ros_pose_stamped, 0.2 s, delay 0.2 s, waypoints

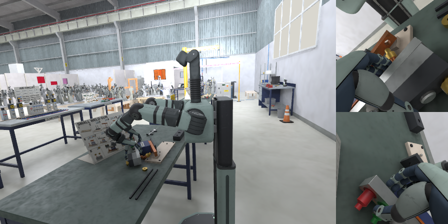R 519 -178 48, 8 7 -99, -93 -35 -9, 38, tips 12 14 105, 17 64 105, 3 65 105, -10 65 102. L 465 42 49, -13 -1 -99, 93 36 -12, 81, tips 13 11 103, 18 -89 104, 3 -90 105, -10 -90 102. Base. Camera 109 1065 518, 11 -98 -19, -99 -10 -6
right_pose: {position: {x: 0.5187, y: -0.1776, z: 0.0481}, orientation: {x: -0.821, y: 0.568, z: -0.012, w: 0.049}}
right_gripper: {position: 0.0379}
right_thumb: {thumb_x: 0.0125, thumb_y: 0.0139, thumb_z: 0.1045}
right_index: {index_x: 0.0173, index_y: 0.0641, index_z: 0.1054}
right_middle: {middle_x: 0.0032, middle_y: 0.0646, middle_z: 0.1052}
right_ring: {ring_x: -0.0104, ring_y: 0.0651, ring_z: 0.1020}
left_pose: {position: {x: 0.4650, y: 0.0418, z: 0.0488}, orientation: {x: -0.565, y: -0.823, z: 0.041, w: 0.049}}
left_gripper: {position: 0.0806}
left_thumb: {thumb_x: 0.0125, thumb_y: 0.0105, thumb_z: 0.1032}
left_index: {index_x: 0.0176, index_y: -0.0888, index_z: 0.1040}
left_middle: {middle_x: 0.0032, middle_y: -0.0896, middle_z: 0.1053}
left_ring: {ring_x: -0.0104, ring_y: -0.0900, ring_z: 0.1020}
base: {forward: 0.0000, left: 0.0000, turn_left: 0.000}

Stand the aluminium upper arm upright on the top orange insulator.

right_pose: {position: {x: 0.5174, y: -0.1778, z: 0.0319}, orientation: {x: -0.821, y: 0.568, z: -0.012, w: 0.050}}
right_gripper: {position: 0.0375}
right_thumb: {thumb_x: 0.0125, thumb_y: 0.0144, thumb_z: 0.1045}
right_index: {index_x: 0.0174, index_y: 0.0647, index_z: 0.1054}
right_middle: {middle_x: 0.0032, middle_y: 0.0654, middle_z: 0.1052}
right_ring: {ring_x: -0.0104, ring_y: 0.0649, ring_z: 0.1020}
left_pose: {position: {x: 0.4626, y: 0.0409, z: 0.0318}, orientation: {x: -0.568, y: -0.821, z: 0.036, w: 0.045}}
left_thumb: {thumb_x: 0.0126, thumb_y: 0.0101, thumb_z: 0.1036}
left_index: {index_x: 0.0176, index_y: -0.0890, index_z: 0.1040}
left_middle: {middle_x: 0.0032, middle_y: -0.0895, middle_z: 0.1053}
left_ring: {ring_x: -0.0103, ring_y: -0.0902, ring_z: 0.1019}
base: {forward: 0.0002, left: 0.0005, turn_left: 0.000}
